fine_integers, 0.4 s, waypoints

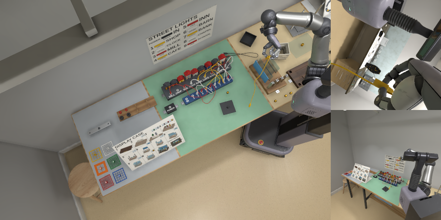R 391 -37 548, 20 87 -46, -97 23 0, 1, tips 14 28 90, 16 46 91, 6 38 53, -9 36 47. Base. Camera 605 639 1687, 17 -23 -96, -95 -31 -9
39131,-3656,54814,-13317,16889,8181,116,1362,2836,9006,1594,4575,9116,568,3848,5253,-886,3602,4713,0,0,0

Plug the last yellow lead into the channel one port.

39085,-3235,54799,-13368,16921,8224,57,1561,3731,8607,1696,3673,8618,568,3848,5152,-885,3700,4615,5,-14,4
